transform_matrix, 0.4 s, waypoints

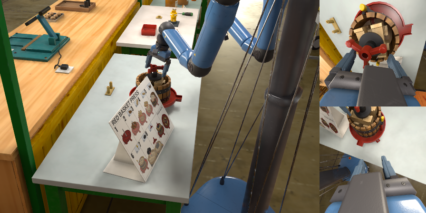R 421 -206 1038, 27 47 -84, 87 -50 0, 51. L 521 43 983, 19 11 -98, -98 -8 -20, 94. Base. Camera -481 1304 1761, 52 -67 -53, -78 -62 3
right matrix: 0.418 0.866 0.273 0.421 0.728 -0.499 0.470 -0.206 0.543 0.002 -0.839 1.038; gripper: 0.051
left matrix: 0.104 -0.976 0.191 0.521 -0.991 -0.085 0.107 0.043 -0.089 -0.200 -0.976 0.983; gripper: 0.094
base: 0.000 0.000 0.000

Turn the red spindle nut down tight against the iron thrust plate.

right matrix: 0.418 0.867 0.273 0.421 0.727 -0.499 0.471 -0.207 0.544 0.002 -0.839 1.038
left matrix: 0.392 -0.900 0.190 0.488 -0.919 -0.378 0.108 -0.019 -0.025 -0.217 -0.976 0.981
